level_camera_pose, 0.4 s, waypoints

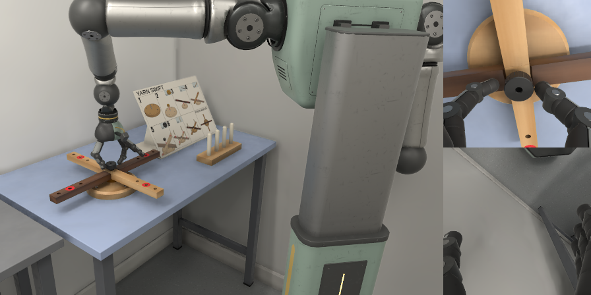R 471 572 1327, 0 100 1, -98 0 -18, 126, tips 0 -75 145, 23 74 147, 0 74 147, -23 74 147. L -335 555 1137, 0 100 0, -73 0 -68, 41, tips 0 30 145, 23 -102 129, 0 -29 146, -23 -103 129. Base. Camera 1477, 2 39 92, 100 -5 0
R618643582500600501402500482126t500500500i500500500m500500500r500500500 L416639534500600500427500432041t500500500i500500500m500500500r500500500 B500500500

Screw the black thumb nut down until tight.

L416639534500600500507500400041t500499500
